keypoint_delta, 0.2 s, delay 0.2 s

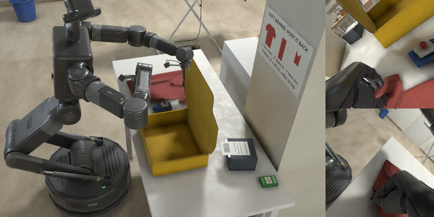R -126 1148 1412, 3 100 -8, -32 9 94, 0, tips 12 48 123, 21 45 124, 1 53 127, -13 47 121, -28 49 109. L 132 1172 1417, 0 100 -1, -34 1 94, 20, tips 16 -31 123, 21 -66 125, 4 -67 125, -13 -64 122, -27 -66 109. Base. Camera 1187, 0 66 75, 100 0 0

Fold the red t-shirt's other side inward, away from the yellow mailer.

R500500500t509532480i497482490m504486493r500500500l500500500 L500503503503500489494501513t501490497i500507499m500505499r500503499l500502500 B500500500
